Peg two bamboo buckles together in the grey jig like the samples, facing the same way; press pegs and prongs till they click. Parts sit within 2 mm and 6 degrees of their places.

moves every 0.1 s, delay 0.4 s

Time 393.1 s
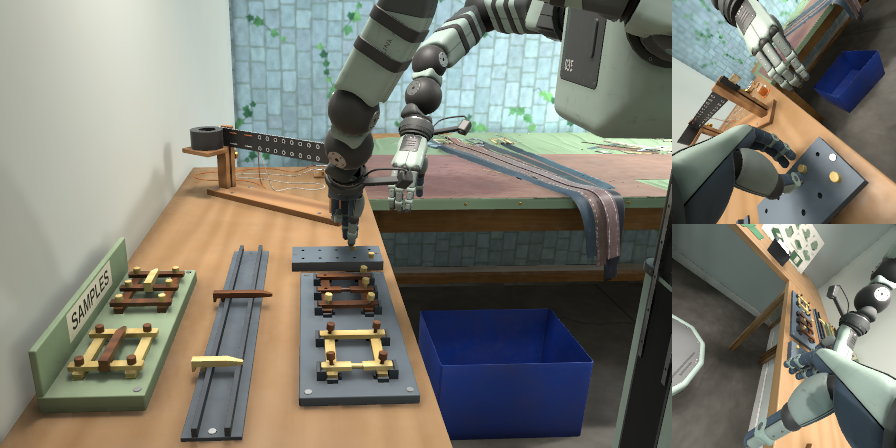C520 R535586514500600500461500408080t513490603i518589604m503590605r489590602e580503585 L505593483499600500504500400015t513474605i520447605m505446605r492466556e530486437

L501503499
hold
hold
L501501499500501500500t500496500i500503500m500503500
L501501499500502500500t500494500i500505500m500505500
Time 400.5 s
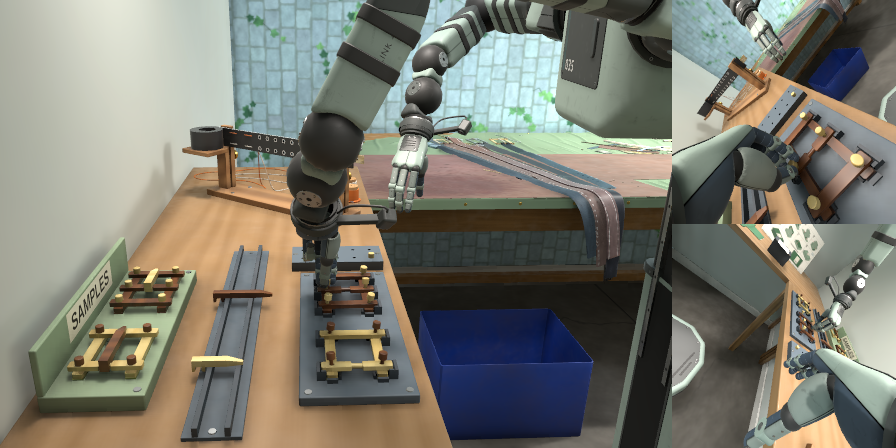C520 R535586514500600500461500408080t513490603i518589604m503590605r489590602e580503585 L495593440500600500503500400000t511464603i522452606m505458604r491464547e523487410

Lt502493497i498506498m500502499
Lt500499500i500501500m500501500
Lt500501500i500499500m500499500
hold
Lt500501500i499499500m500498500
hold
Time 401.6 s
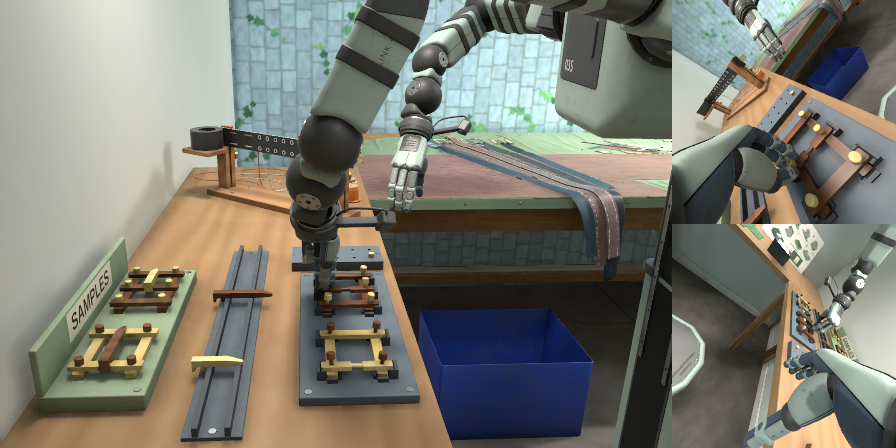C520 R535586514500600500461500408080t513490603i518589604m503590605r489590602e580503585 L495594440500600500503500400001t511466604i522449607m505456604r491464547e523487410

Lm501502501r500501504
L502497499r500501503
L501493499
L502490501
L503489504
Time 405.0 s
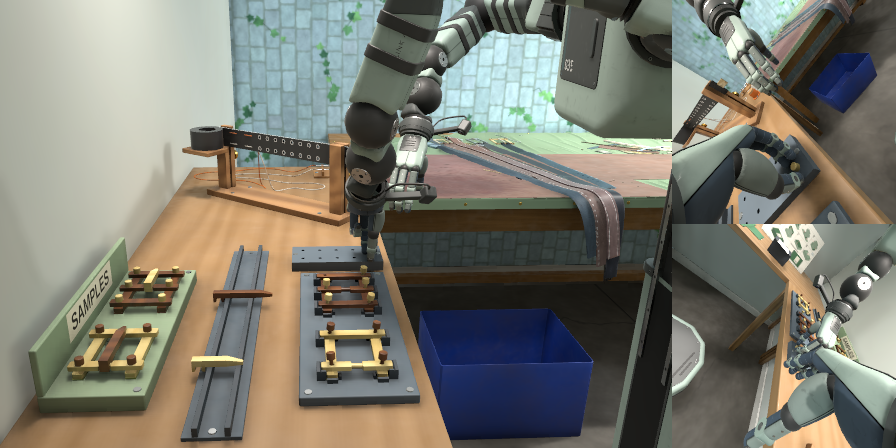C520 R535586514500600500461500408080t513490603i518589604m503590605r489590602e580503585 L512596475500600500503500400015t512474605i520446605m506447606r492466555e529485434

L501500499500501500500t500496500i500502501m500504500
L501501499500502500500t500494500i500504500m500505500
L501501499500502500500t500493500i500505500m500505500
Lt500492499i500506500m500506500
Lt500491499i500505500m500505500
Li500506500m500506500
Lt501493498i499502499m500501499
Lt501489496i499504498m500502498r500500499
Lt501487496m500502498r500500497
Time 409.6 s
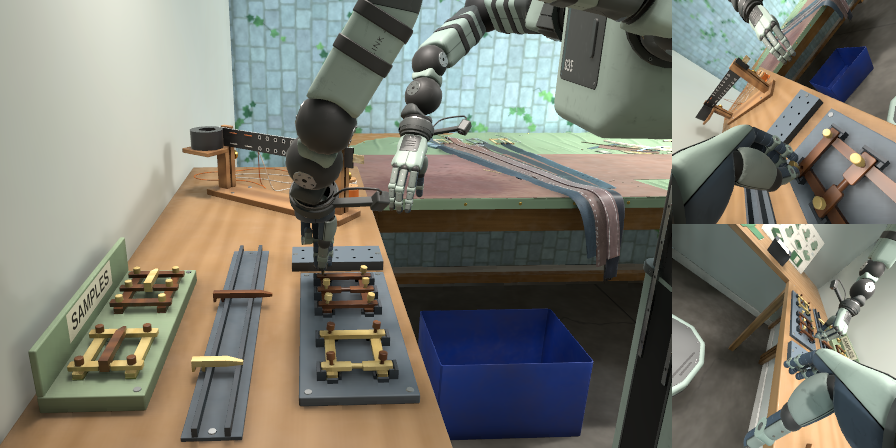C520 R535586514500600500461500408080t513490603i518589604m503590605r489590602e580503585 L494591452499600499503499400000t512466604i521451606m505459604r492465549e524486417

Lt501493498i498507498m500501500
hold
Lt501492498
Lr500499499
hold
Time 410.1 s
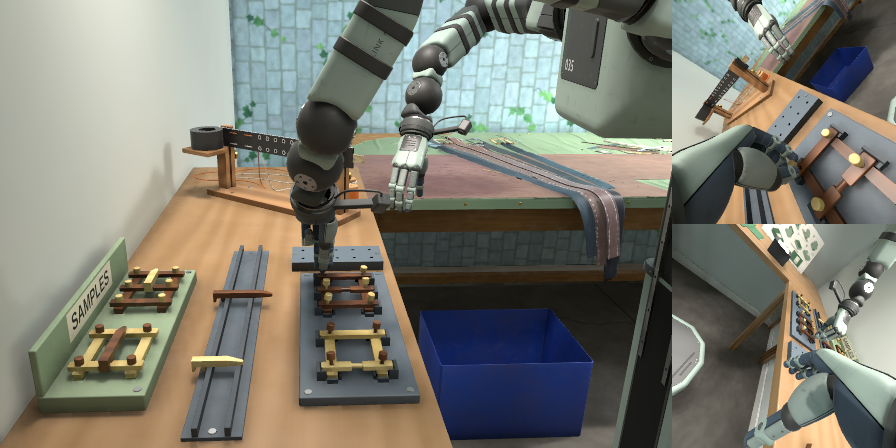C520 R535586514500600500461500408080t513490603i518589604m503590605r489590602e580503585 L494592452499600499503499400000t512466604i521451606m505458604r492465549e524486417

L501502498
L501501499
L501499499
L501497500
L501496500501500500500
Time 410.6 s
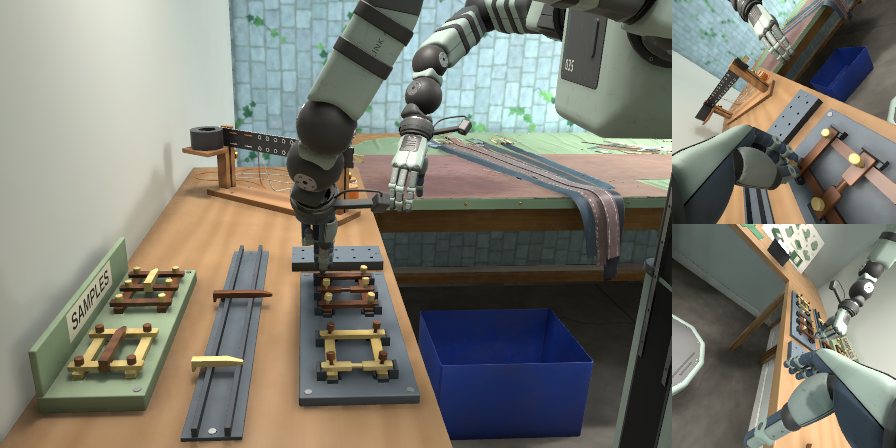C520 R535586514500600500461500408080t513490603i518589604m503590605r489590602e580503585 L494592452499600499503499400000t512466605i521451606m505459604r492464548e524486417

L502496500
L502496499
L501497499
hold
hold
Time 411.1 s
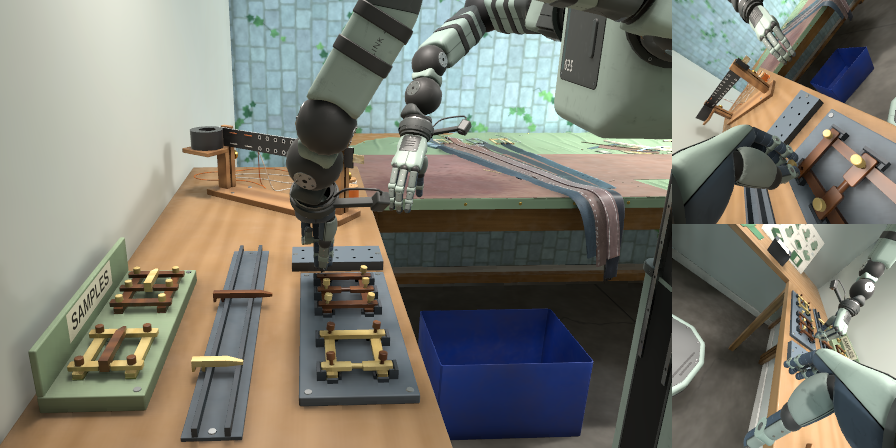C520 R535586515500600500461500408080t513490603i518589604m503590605r489590602e580503585 L494591452500600500503500400000t512465605i521451606m505459604r492464548e524486417

L501499499
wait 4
L501498499
L501494499
L501490500500502500500
L501489503499506499500
L500492505499510498500
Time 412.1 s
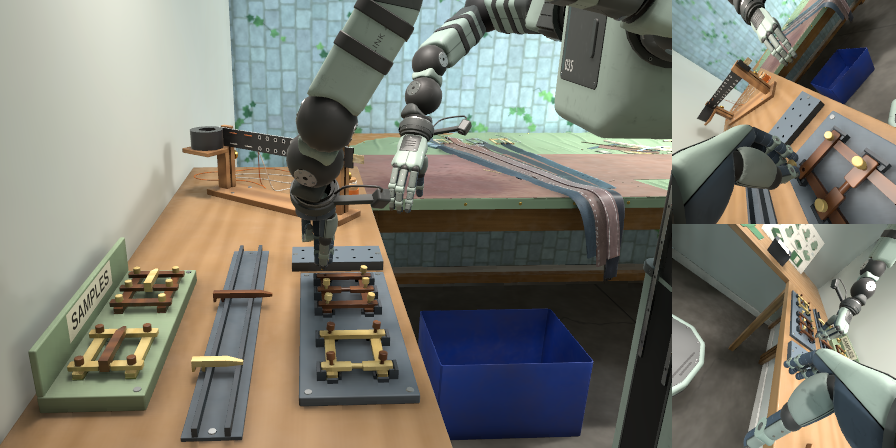C520 R535586514500600500461500408080t513490603i518589604m503590605r489590602e580503585 L494590452500600500503500400000t512465605i521451606m505459604r492464548e525485417

L499496508498514497500
L499499509498517497500
L500499510498518497500
L500499510498518497500
L500499510498518496500
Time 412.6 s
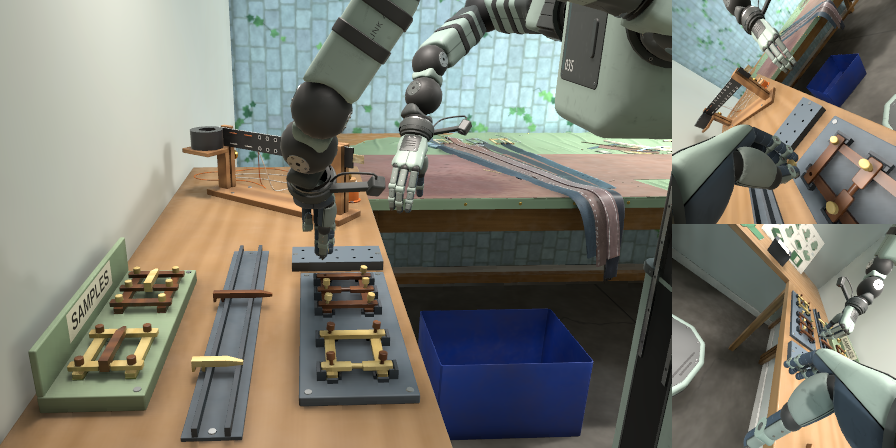C520 R535586514500600500461500408080t513490603i518589604m503590605r489590602e580503585 L494586453501600499495499400000t512465605i521451606m505459604r492464548e525483418

L500499510498518496500
L499500510498518497500
L500500510499518497500
L500499510498518497500
L500499509498518497500
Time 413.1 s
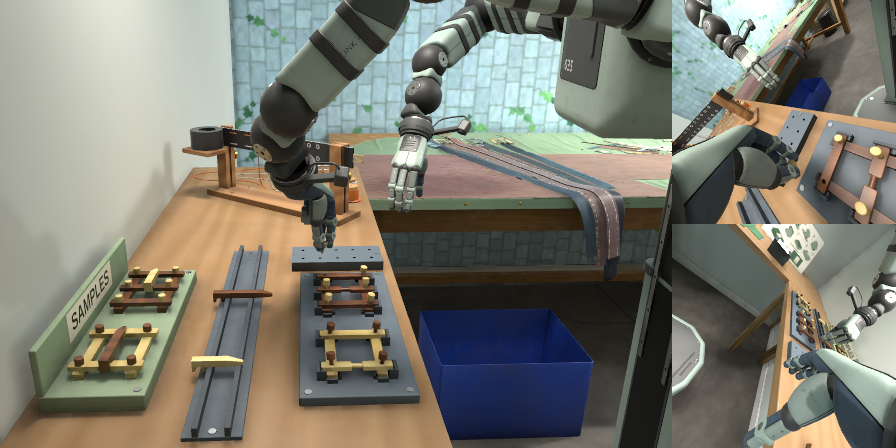C520 R535586514500600500461500408080t513490603i518589604m503590605r489590602e580503585 L493586459506600493463496407000t512465605i521451606m505459604r492464548e524492421

L500499509498518497500
L500500509498518496500
L500500508497518496500
L502499506498515497500
L504497504
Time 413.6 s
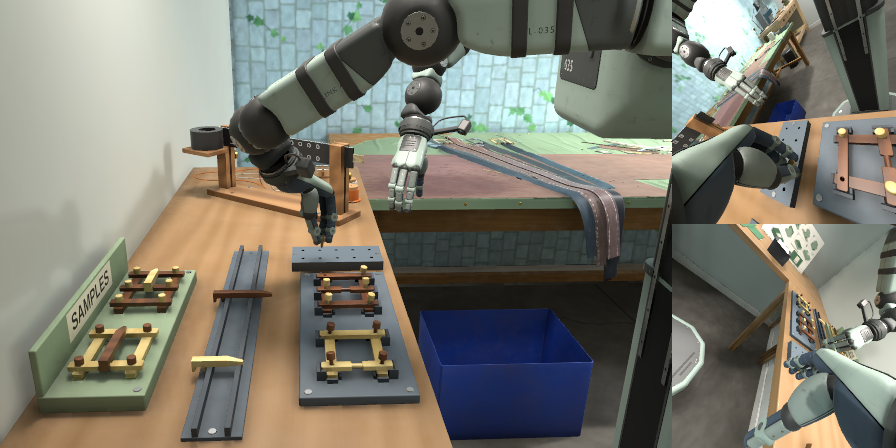C520 R535586514500600500461500408080t513490603i518589604m503590605r489590602e580503585 L492586465509599487434496425000t512465605i521451606m505459604r492464548e523510423

hold
hold
hold
hold
hold
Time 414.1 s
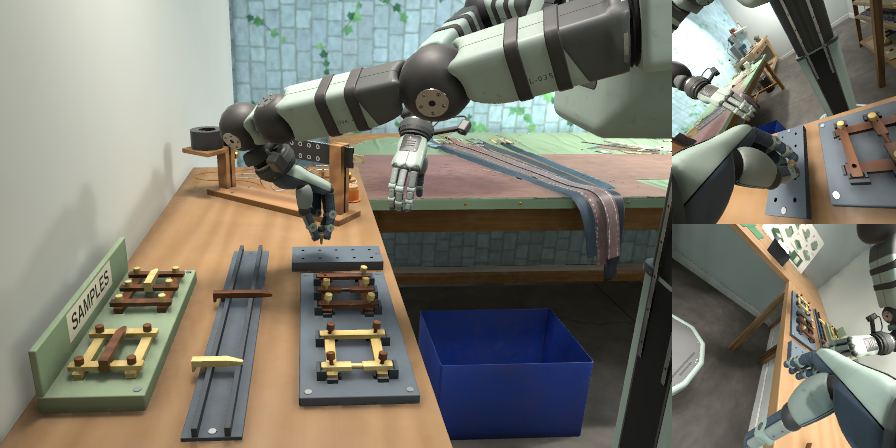C520 R535586515500600500461500408080t513490603i518589604m503590605r489590602e580503585 L492586470510598481417498445000t512465605i521451606m505459604r492464548e530525435

L504499500500502500500e501492506
L504499499e501491507
Le500495503
hold
hold
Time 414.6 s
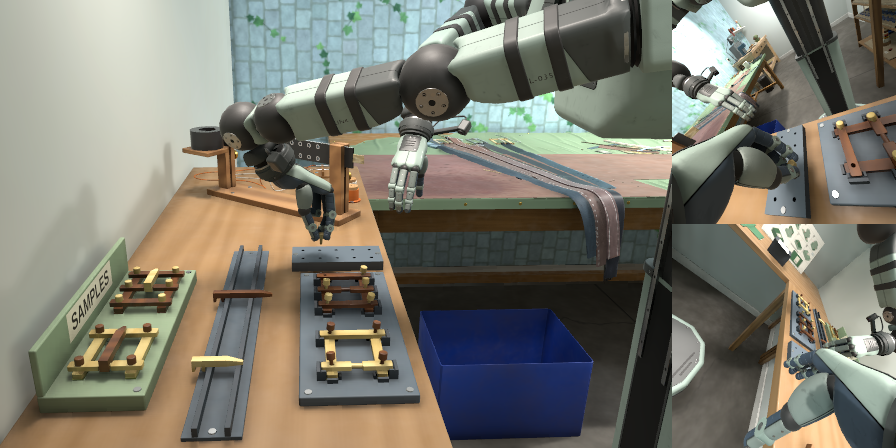C520 R535586514500600500461500408080t513490603i518589604m503590605r489590602e580503585 L492586469510598481417498445000t512465605i521451606m505459604r492464548e530525435

hold
L503498498
hold
hold
L503498498500498500500
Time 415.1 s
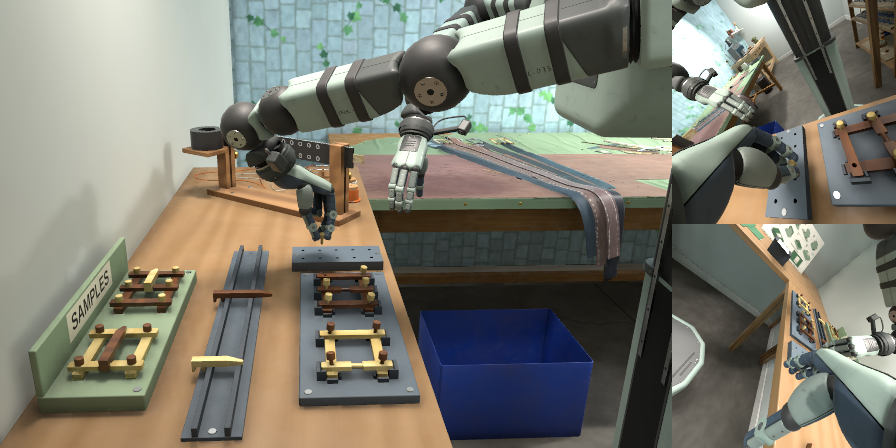C520 R535586514500600500461500408080t513490603i518589604m503590605r489590602e580503584 L492586470510598481416498446000t512465605i521451606m505459604r492464548e530522436

L503498499500494500500
L503497499500490500500
L502497500501486500500
L502498500501483500500
L502499500500481500500
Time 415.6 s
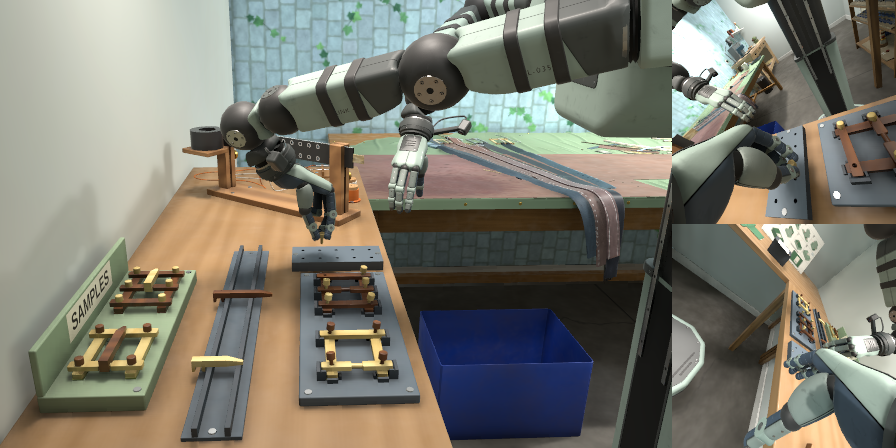C520 R535586515500600500461500408080t513490603i518589604m503590605r489590602e580503585 L492586470510598481416498446000t512465605i521451606m505459604r492464548e530521436

L501498501500481500500
L501498501501481500500
L501498501501481500500
L501499500501482499500
L501499501501482499500
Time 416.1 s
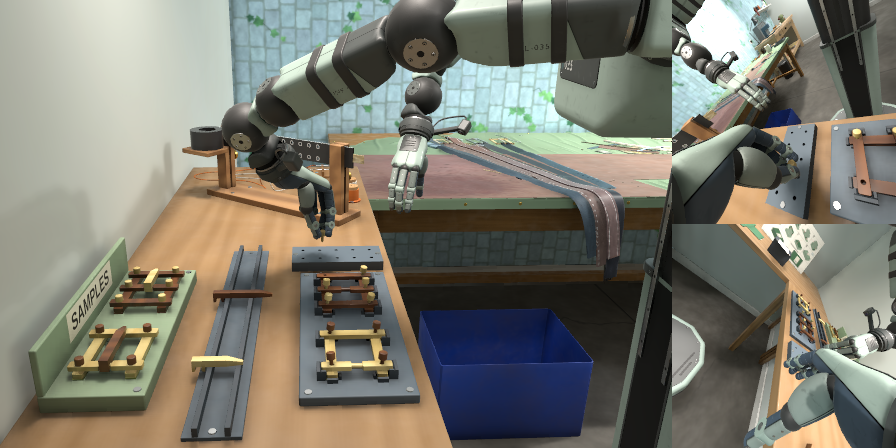C520 R535586514500600500461500408080t513490603i518589604m503590605r489590602e580503584 L492586470515598484433498425000t512465605i521451606m505459604r492464548e525509428

L501499501501481500500
L501499501501481500500
L501500500501482500500
L501504500500483500500
L500508500500484500500
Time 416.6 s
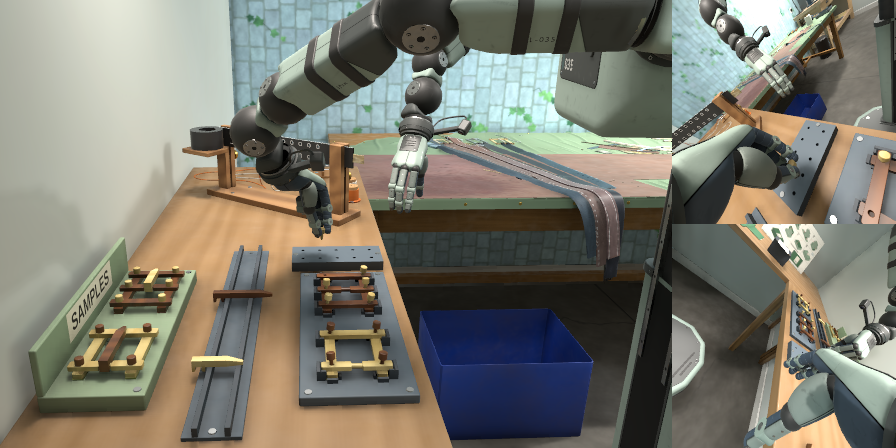C520 R535586514500600500461500408080t513490603i518589604m503590605r489590602e580503585 L492586472520598492463500407000t512465605i521451606m505459604r492464548e522504416

L501512500501487500500
L501513500501491500500
L501511500
L501506499500498500500
L502503499
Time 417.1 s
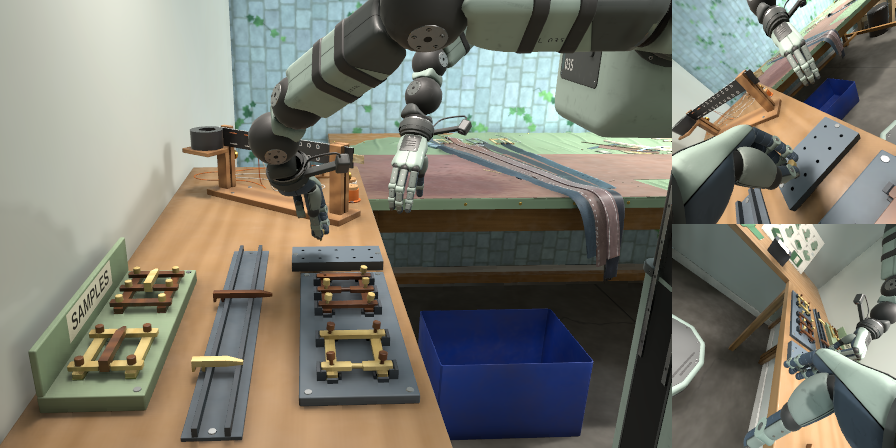C520 R535586514500600500461500408080t513490603i518589604m503590605r489590602e580503585 L492588473522598500495501400000t512465605i521451606m505459604r492464548e521503406

hold
hold
hold
hold
hold
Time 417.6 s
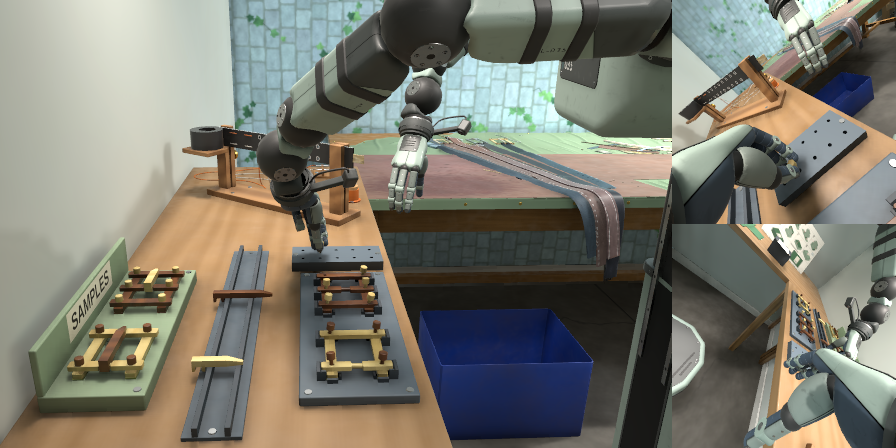C520 R535586515500600500461500408080t513490603i518589604m503590605r489590602e580503585 L492593473522598502504501400000t512465605i521451606m505459604r492464548e521506405

hold
hold
L501500499
L501501499
L501503499
L501503500
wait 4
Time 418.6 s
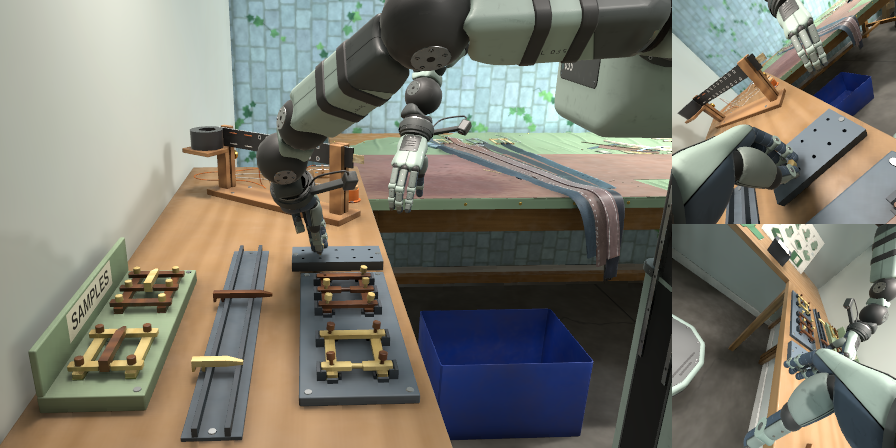C520 R535586514500600500461500408080t513490603i518589604m503590605r489590602e580503585 L492594473522598502504501400000t512465605i521451606m505459604r492464548e521507405

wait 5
L501500499
L501502499
L501503499
L501503499
L501502499
L501501498
L501500498
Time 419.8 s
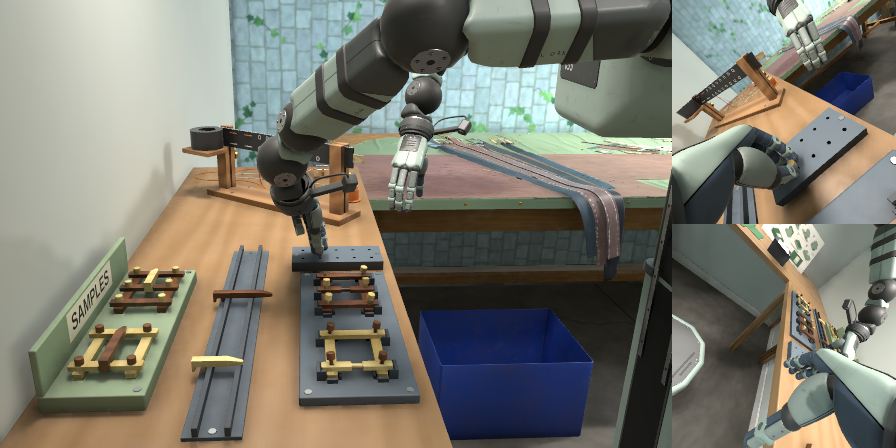C520 R535586514500600500461500408080t513490603i518589604m503590605r489590602e580503585 L492595473522598502504501400000t512465605i521451606m505459604r492464548e521508406

hold
hold
hold
L501500499
L501501499
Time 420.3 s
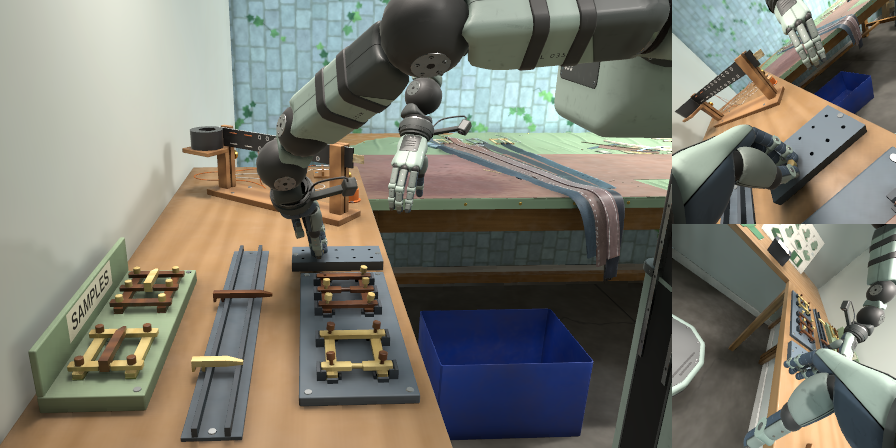C520 R535586514500600500461500408080t513490603i518589604m503590605r489590602e580503585 L492596473522598502504501400000t512465605i521451606m505459604r492464548e521509406

L502501500
L502501499
L501501499
hold
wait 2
Lt501496499i499504499
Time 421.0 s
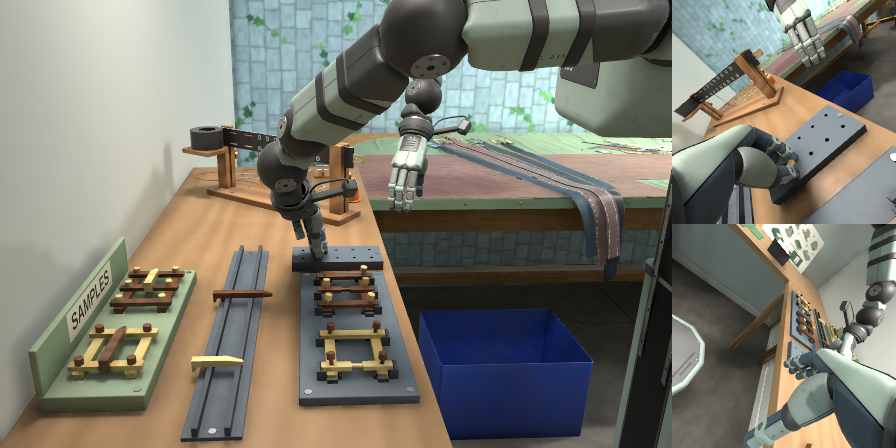C520 R535586514500600500461500408080t513490603i518589604m503590605r489590602e580503585 L492596473522598502504501400000t512465605i521451606m505459604r492464548e521509406

Lt500499500i500501500
Lt500501500i500499500m500499500
hold
Lt500501500i499499500m500498500
Lt500502500m500498500
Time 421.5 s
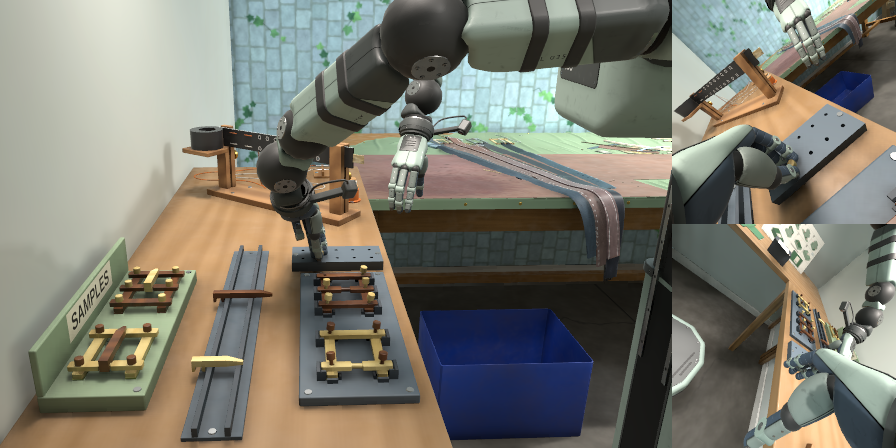C520 R535586514500600500461500408080t513490603i518589604m503590605r489590602e580503585 L492597473522598502504501400000t512466605i521450607m505459604r492464548e522509406

Lt500506500i499496499m500494500
Lt500511499i499494498m500488501r500501503
Lt500511499i499495498m500490501r500501504
Li500499499r500501505
Lt500501500i500503500m501497501r500501504
